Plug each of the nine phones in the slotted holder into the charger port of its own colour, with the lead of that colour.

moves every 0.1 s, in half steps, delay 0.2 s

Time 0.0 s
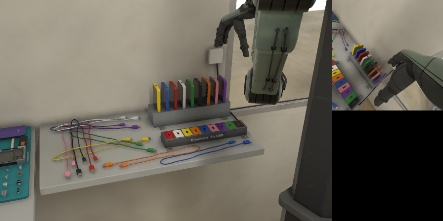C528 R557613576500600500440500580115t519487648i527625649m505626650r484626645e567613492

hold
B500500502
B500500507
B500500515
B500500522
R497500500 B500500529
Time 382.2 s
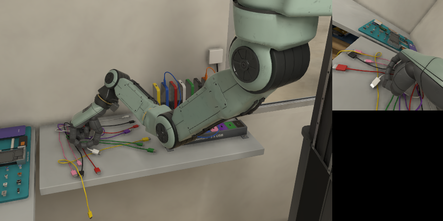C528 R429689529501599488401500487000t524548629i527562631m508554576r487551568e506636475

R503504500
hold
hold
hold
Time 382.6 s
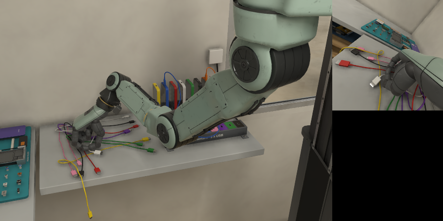C528 R430691529502599488401500485000t524548629i527562631m508554576r487551568e507636475

hold
Rt500506496i500494495m500500503r500499502
Rt499498498i498504498m500498508r500497507
R500498500t498492499i497511499m500499509r500498508
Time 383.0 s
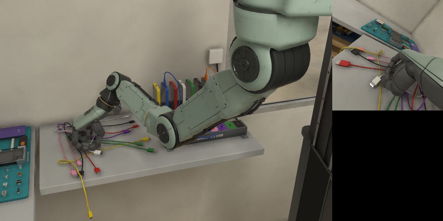C528 R430691529502599488401500485000t524548629i527562631m508554576r487551568e507636475

R500496500t499490500i497512500m500500507r500499507
R500494500m500501507r500500506
R500490500500504500500t500497501i499503500
R503484503500508500500m500500503
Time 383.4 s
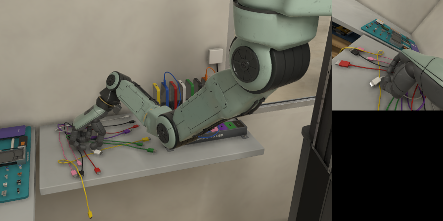C528 R430690529502599488401500485003t522540628i524573630m508553586r487549576e507636475

R507480507500518500500
R511478512500528500500
R512478516500538500500
R515476519500548500500
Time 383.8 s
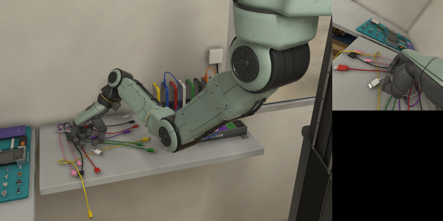C528 R431686530501599488400500496006t522539629i524575630m508553589r487549579e508638473

R520480523500556500500
R521482524500560500500
R521482524501562499500
R521482524501562499500
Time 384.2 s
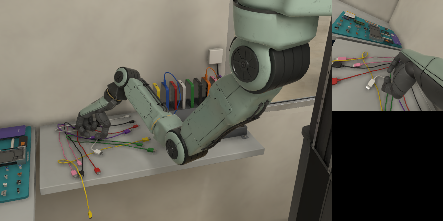C528 R434681535496599488406500534006t522539629i524575630m508553589r487549579e513644468

R520484526500562500500
R521484524501562499500
R521484524501562499500
R520486523501562499500
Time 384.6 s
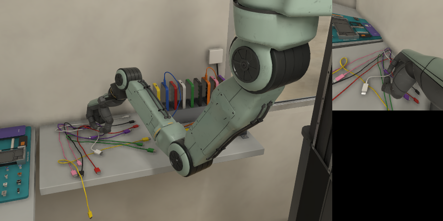C528 R439678540490599491433500574006t522539629i524575630m508553589r487549579e516649461

R515490522501554499500
R514496518500546497500
R512502513500536497500
R508506509501526499500
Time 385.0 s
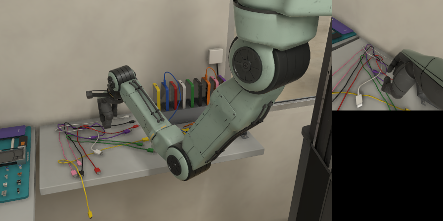C528 R443675546488599496471500596006t522539629i524575630m508553589r487549579e514650458

R503508505501514499500
R501506501500506500500
R500504500
hold
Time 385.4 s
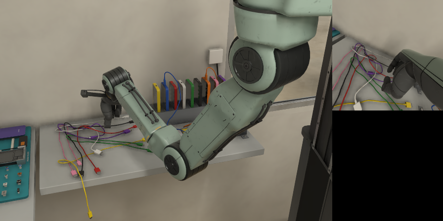C528 R445676548488599499488500599006t522539629i524575630m508553589r487549579e512650458

hold
hold
R498504496500496500500
R497508492500492500500
R494516486500488500500
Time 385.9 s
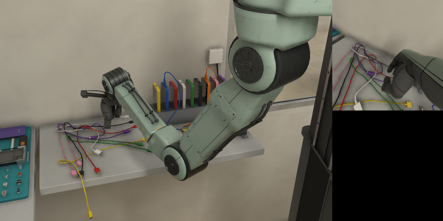C528 R445676548487599499488500599006t522539629i524575630m508553589r487549579e512650458

R492522482500484500500
R492530479500480500500
R492534479500480500500
R492536485500482500500
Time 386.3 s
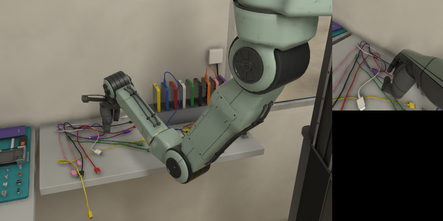C528 R443680545488599497479500598006t522539629i524575630m508553589r487549579e514651456

R491532495500486500500
R493526505500492500500
R494520513500494500500
R493512523
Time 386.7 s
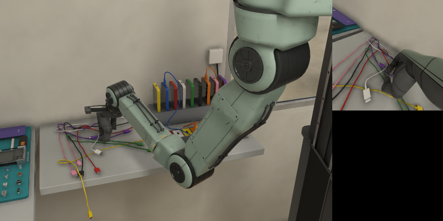C528 R441687542489599496466500594006t522539629i524575630m508553589r487549579e516653454

R492506527500498500500
R492502527
R493500526500498500500
R493498523
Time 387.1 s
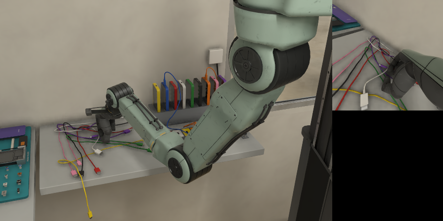C528 R440690546489599495463500593005t522539629i524574630m508553589r487549579e514651457

R494500519501498501500
R497500513i500500501
R498500506
R499500501
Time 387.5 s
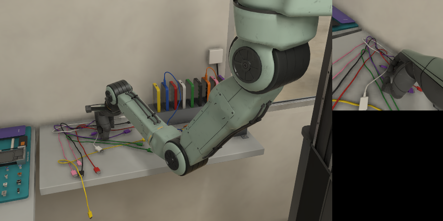C528 R438690551489599495462500592005t522539629i524574630m508553589r487549579e512648461

hold
hold
R500496500
R501490499500504500500
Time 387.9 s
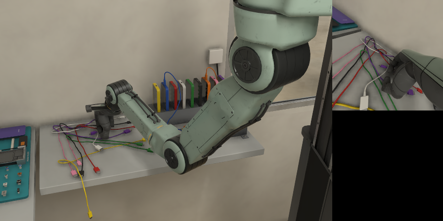C528 R438690552489599496462500592005t522539629i524574631m508553589r487549579e512648462

R503482497500510500500
R505476494500516500500
R509468492500526500500
R514462491499536499500
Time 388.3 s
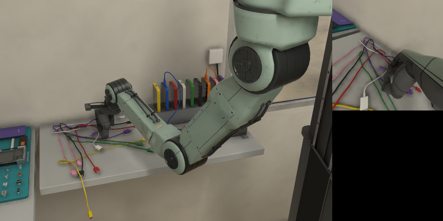C528 R438688552489599496465500594005t522539629i524574631m508553589r487549579e512648461

R516462488499546499500
R518464489500552500500
R518472492500548500500
R515478495499542499500
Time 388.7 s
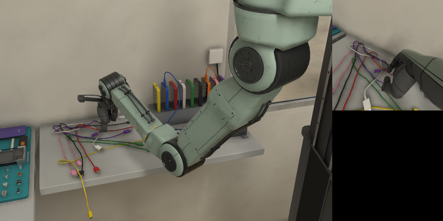C528 R441680550488599499491500600005t522539629i524574631m508553589r487549579e510648459

R510486498500530497500
R506492500500520497500
R504496498
hold
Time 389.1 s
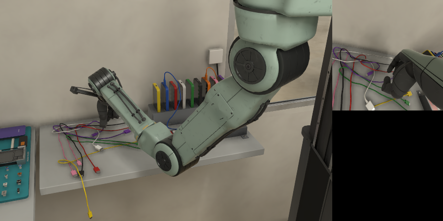C528 R444675549488599503522500597005t522539629i524574631m508553589r487549579e506646459

R500500500500500500500
hold
R500500500
hold
R500500500
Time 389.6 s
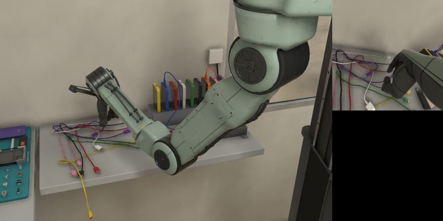C528 R445675549488599503527500596005t522539629i524574631m508553589r487549579e505646459

R499500504500496500500
R497500513500492500500
R493502523500484500500
R491502532500478500500
R491502540500474500500
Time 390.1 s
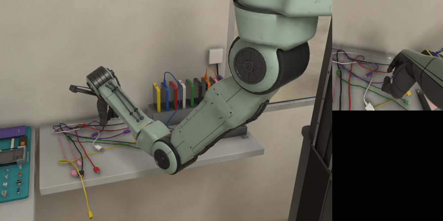C528 R444675550488599503524500597005t522539629i524574631m508553589r487549579e505645460

R488504543501470501500
R488504540501472501500
R491502535501476501500
R494502524501482501500
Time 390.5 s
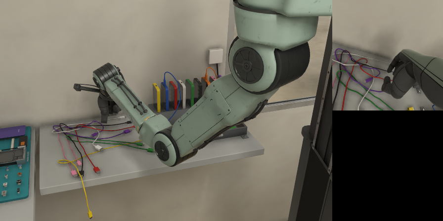C528 R442676559488599500504500600005t522539629i524574631m508553589r487549579e506643465

R495500517501488501500
R498500509500494500500
hold
hold
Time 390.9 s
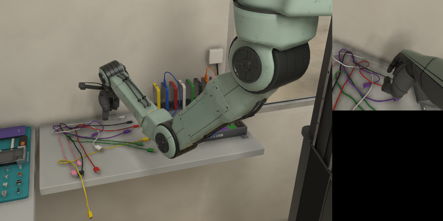C528 R440677565488599499489500599005t522539629i524574631m508553589r487549579e506640469

R497502497500496500500
R493506496500494500500
R487512497500490500500
R483516495500488500500
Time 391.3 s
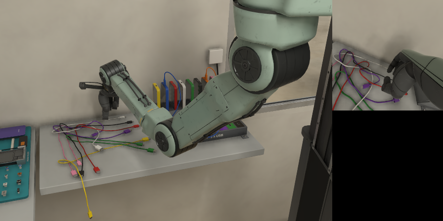C528 R440677565489599498487500599005t522539629i524574631m508553589r487549579e506639470

R483520493500488503500
R483524493500488503500
R487524494500492500500
R491518498500496500500
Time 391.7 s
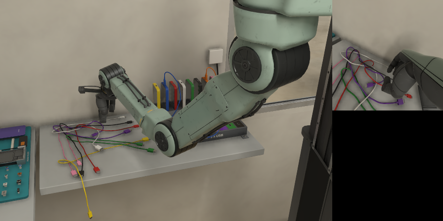C528 R437680564488599497479500598005t522539629i524574631m508553589r487549579e506640470

R496512499
R499508499
hold
hold
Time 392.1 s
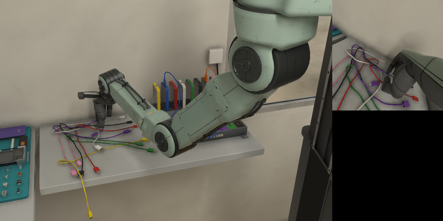C528 R434685563488599497475500597005t522539629i524574631m508553589r487549579e506639470

hold
Rt500503500i500496500
Rt500505500i500494500
hold
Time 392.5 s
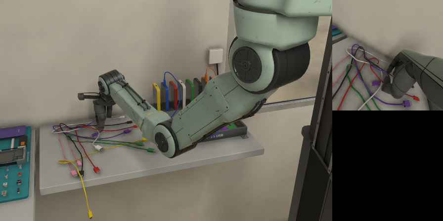C528 R434685563488599497475500597005t522539629i524574631m508553589r487549579e506640469

Rt500503500i501494499
Rt500503500i501494499
Rt500503500i501494500
Rt500504500i500495500
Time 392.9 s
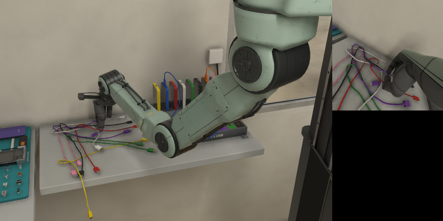C528 R434685563488599497475500597000t522544629i525567631m508553589r487549579e506640469

Rt500504500i501495499
Rt500505499i501495498
Rt500502499i500498499
Rt501513492i502488492m500500498r500500498
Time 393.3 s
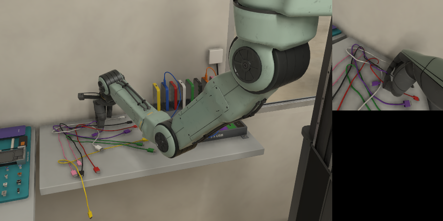C528 R434685563488599497475500597000t522546630i525563632m508553589r487549579e506640469

Rt504523485i505478484m500499496r500500496
Rt505530478i506473477
Rm500500496r500500496
Rt505528480i506475479m500500496r500500497
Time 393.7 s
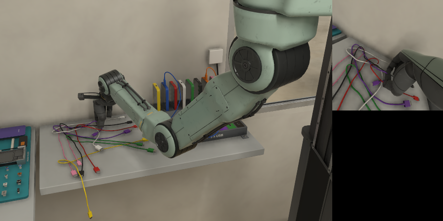C528 R434685563488599497475500597000t523549628i526560629m508552587r487549577e506640469

Rm500500496r500500497
Rm500500496r500501497
Rm500500496r500501497
Rm500500496r500501497
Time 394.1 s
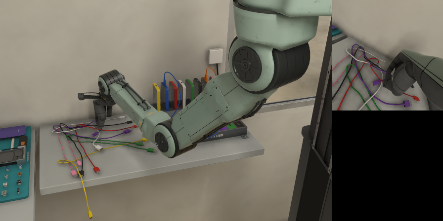C528 R434685563488599497475500597000t522549628i526560629m508552582r487549573e506640469

Rm500500497r500501497
Rm500501497
Rr500501498
R500500500500496500500m500502499r500501499
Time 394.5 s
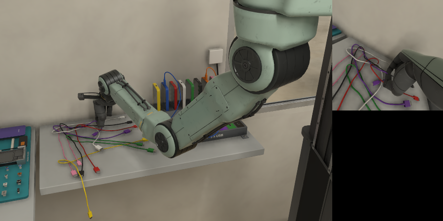C528 R434685563488599497475500597000t522549628i526560629m508552578r487550569e506640469

R501500501500488500500
R501498501500478500500
R500498503500466500500
R500498503501454501500
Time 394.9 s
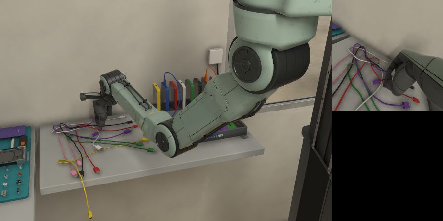C528 R435685563489599496469500595000t522549628i526560629m508554576r487551568e506640470

R502498504501444501500
R502498504499440501500
R500498503499440501500
R500496503500442500500
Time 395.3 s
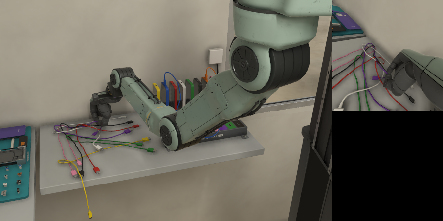C528 R435685563491599493436500577000t522549628i526560629m508554576r487551568e509638474

R502496504500446500500
R501498501499454501500
R501498501499468501500
R501498501499480501500
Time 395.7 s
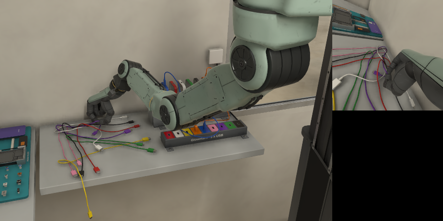C528 R435685564495599490410500543000t522549628i526560629m508554576r487551568e509628485

hold
hold
hold
R500500500500506500500
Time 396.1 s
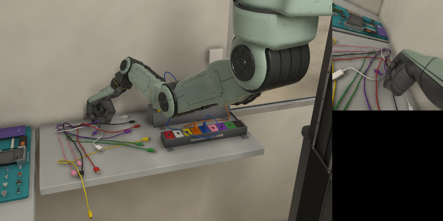C528 R435685564496599488405500531000t522549628i526560629m508554576r487551568e508621490

R500500500500514500500
R500500497500524500500
R500500497500534500500
R500500497500544500500
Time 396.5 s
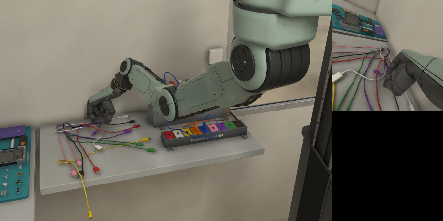C528 R435685564495599488408500539000t522549628i526560629m508554576r487551568e509623489

R499500499501552499500
R498498496505556494500
R498496496511554488500
R497492497517548481500
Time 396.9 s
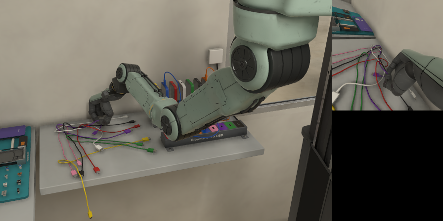C528 R435685564492599491427500569000t522549628i526560629m508554576r487551568e510634480

R497490497522540472500
R497486497525528463500
R497482500529520456500
R497480500530514452500
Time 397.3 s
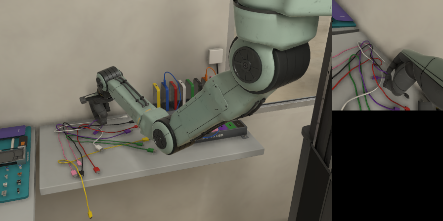C528 R435683564507600505455499589000t522549628i526560629m508554576r487551568e504638471

R499480499531510450500
R499480499528508453500
R499482499522506460500
R500486500517502469500
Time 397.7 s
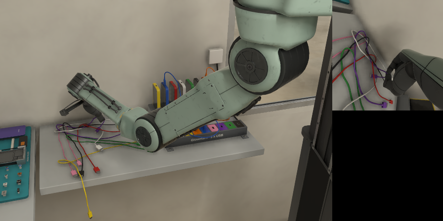C528 R437678564542588524463493593000t522549628i526560629m508554576r487551568e493633467

R500492500510502480500
R500496500505500488500
R500496500
hold
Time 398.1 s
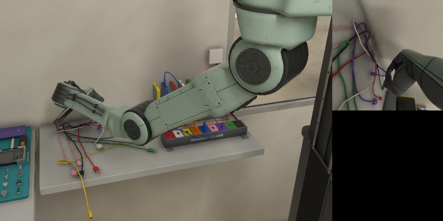C528 R437675565559575531464490593000t522549628i526560629m508554576r487551568e485627466

hold
hold
hold
R500502500499500504500
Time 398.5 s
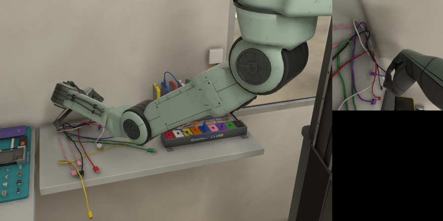C528 R437675565559574532463490592000t522549628i526560629m508554576r487551568e485626466

R500504500495500509500
R501508499491498516500
R500512497486498525500
R500516497479498532500
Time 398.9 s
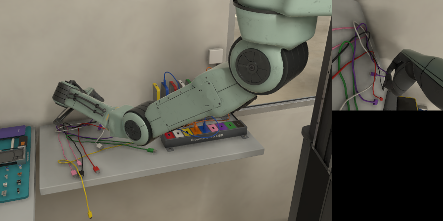C528 R437676565556578530463491593000t522549628i526560629m508554576r487551568e486627466

R499516499475498540500
R498518496474498547500
R498518496473498551500
R498520496473498551500
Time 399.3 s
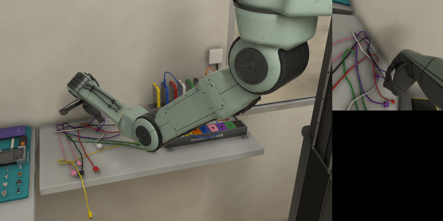C528 R436680564532593517464496593000t522549628i526560629m508554576r487551568e493633467

R497520495475498550500
R497516495479500545500
R498514496484500539500
R498510496488500529500
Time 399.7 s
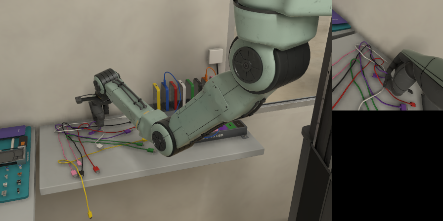C528 R434685561495600498463500593000t522549628i526560629m508554576r487551568e504639469

R500508497493500517500
R499502499498500509500
hold
hold
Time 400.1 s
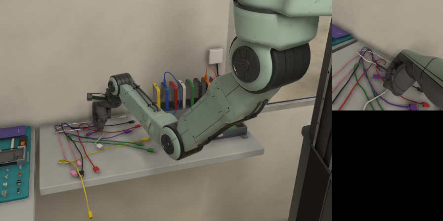C528 R432687560476597491463500593000t522549628i526560629m508554576r487551568e510642469

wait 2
R500502500
hold
R500502500
hold
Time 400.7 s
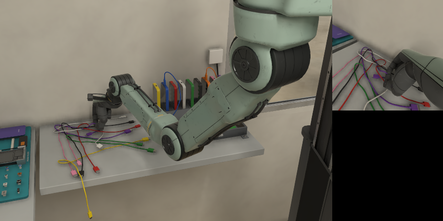C528 R432687560476597491463500593000t522549628i526560629m508554576r487551568e510642469

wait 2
Rt505525483i505478483m500499501
Rt503512492i502491492m500501504r500498505
Rt501495499i499508500m500497508r500500508
Rt501489501i498515501m500497510r500498511
R500498500t501487502i497516502m499499510
R500494497t501488502i498513502
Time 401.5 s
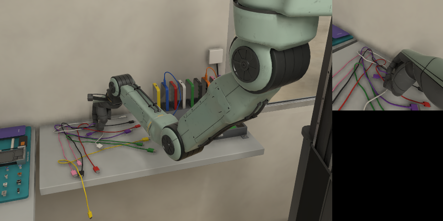C528 R432687560476597491463500593000t522549627i526562628m508554580r487550572e510642469

R501482496501498499500t500496501i499503501m500501502
R504474490502494494500t500501500i500499500m500500501
R506468481502488491500i500497500
R506466476505484488500
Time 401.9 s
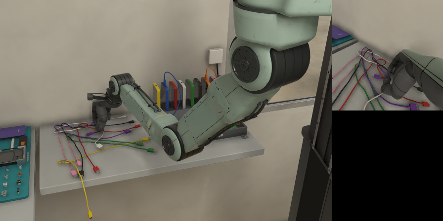C528 R432685560476597491463499593011t523535629i523578631m508553589r487549579e510642469

R504470474506482487500
R504478474505482488500
R505490483502488491500
R504500493
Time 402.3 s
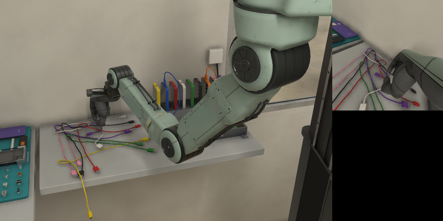C528 R434678555485599493453499588007t523538629i524576631m508552590r487549579e510643467

hold
R500502500500498500500
hold
hold
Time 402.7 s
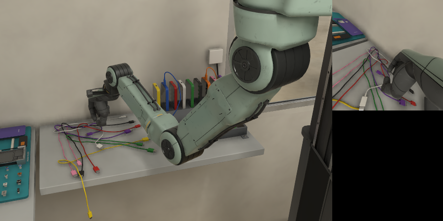C528 R435677553489599493448500585007t523538629i524576631m508552590r487549579e510644467

hold
hold
R500498500
hold
R500498500
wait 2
R494500500500494500500t500497500i500503500
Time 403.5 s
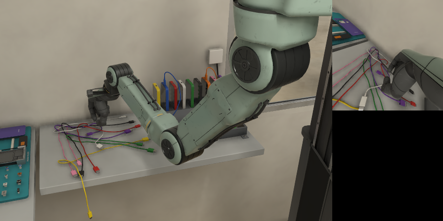C528 R435677553489599494447500585007t523538629i524576631m508552590r487549579e510644467

R489502501500486500500
R482506502500476500500i500502500
R476510503500468500500
R472516502500462500500
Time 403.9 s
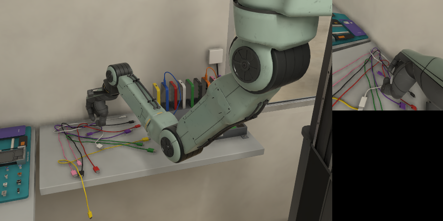C528 R433678553490599493441500581010t523535629i524578631m508552590r487549579e510643468

R472522502500460500500
R476526503499466501500
R482528502500472503500
R490530505501482501500
